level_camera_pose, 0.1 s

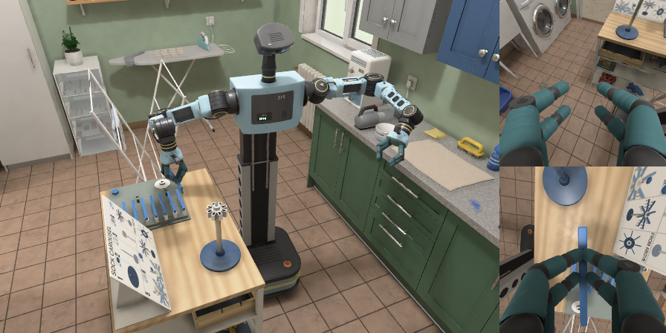R -300 860 1156, 9 99 -10, -86 3 -51, 0, tips 19 -6 129, 19 6 129, -19 11 131, -19 -10 131. L 549 825 1226, -54 65 -54, -71 0 70, 34, tips 18 25 131, 19 -25 131, -19 -25 131, -19 25 131. Base. Camera 1155, 0 57 82, 100 1 0
R425715539509599490414503449000t500500500i500500500m500500500r500500500 L637706556446565446429500570034t500500500i500500500m500500500r500500500 B500500500

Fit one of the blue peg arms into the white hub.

R440712531508599489412502453000t500517490i500475483m500467479r500531480 L637706556446564446429500570034
